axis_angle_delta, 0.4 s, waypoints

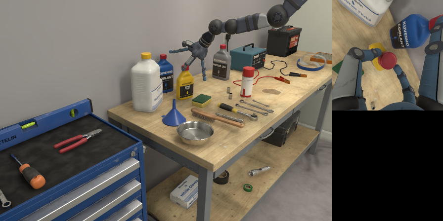R 549 252 175, 52 24 -82, 42 -91 0, 44, tips 0 -29 147, 110 0 133, 0 31 147, -114 0 129. Base. Camera -420 1246 609, 67 -59 -44, -67 -75 -1

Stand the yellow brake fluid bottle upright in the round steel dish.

position: 0.0 0.0 0.0; gripper: 3.5; thumb: 0.0 0.2 0.0; index: 0.4 0.0 -0.4; middle: 0.0 -0.8 0.0; ring: 0.0 0.0 0.0
base: 0.0 0.0 0.0
